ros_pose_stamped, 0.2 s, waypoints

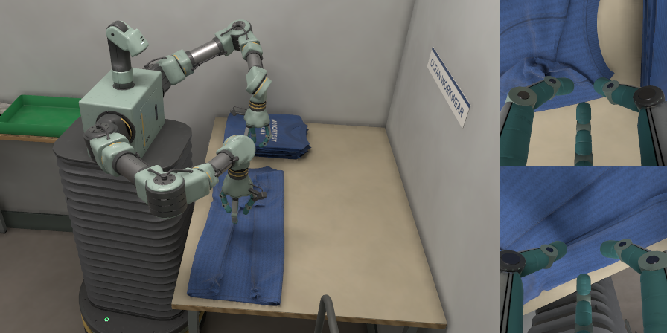R 445 -208 938, 0 0 -100, -83 -56 0, 43, tips 0 -29 147, 26 15 147, -26 15 147. L 435 183 948, 0 1 -100, -41 91 1, 26, tips 0 22 147, 18 -11 147, -18 -10 147. Base. Camera 658 -1330 1936, -13 80 -58, 98 18 4
right_pose: {position: {x: 0.4449, y: -0.2083, z: 0.9385}, orientation: {x: 0.883, y: -0.470, z: -0.002, w: 0.001}}
right_gripper: {position: 0.0429}
right_thumb: {thumb_x: 0.0000, thumb_y: -0.0293, thumb_z: 0.1466}
right_index: {index_x: 0.0256, index_y: 0.0146, index_z: 0.1471}
right_middle: {middle_x: -0.0256, middle_y: 0.0149, middle_z: 0.1471}
left_pose: {position: {x: 0.4345, y: 0.1831, z: 0.9480}, orientation: {x: 0.209, y: -0.978, z: -0.003, w: 0.000}}
left_gripper: {position: 0.0263}
left_thumb: {thumb_x: 0.0000, thumb_y: 0.0217, thumb_z: 0.1468}
left_index: {index_x: 0.0180, index_y: -0.0105, index_z: 0.1467}
left_middle: {middle_x: -0.0181, middle_y: -0.0104, middle_z: 0.1466}
base: {forward: 0.0000, left: 0.0000, turn_left: 0.000}

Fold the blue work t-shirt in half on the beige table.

right_pose: {position: {x: 0.4345, y: -0.1910, z: 0.9387}, orientation: {x: 0.879, y: -0.477, z: -0.002, w: 0.001}}
right_gripper: {position: 0.0443}
right_thumb: {thumb_x: 0.0000, thumb_y: -0.0292, thumb_z: 0.1467}
right_index: {index_x: 0.0262, index_y: 0.0153, index_z: 0.1470}
right_middle: {middle_x: -0.0262, middle_y: 0.0156, middle_z: 0.1471}
left_pose: {position: {x: 0.4393, y: 0.1845, z: 0.9452}, orientation: {x: 0.212, y: -0.977, z: -0.001, w: 0.001}}
left_gripper: {position: 0.0443}
left_thumb: {thumb_x: 0.0000, thumb_y: 0.0301, thumb_z: 0.1468}
left_index: {index_x: 0.0259, index_y: -0.0148, index_z: 0.1467}
left_middle: {middle_x: -0.0265, middle_y: -0.0147, middle_z: 0.1467}
base: {forward: 0.0000, left: -0.0002, turn_left: 0.000}
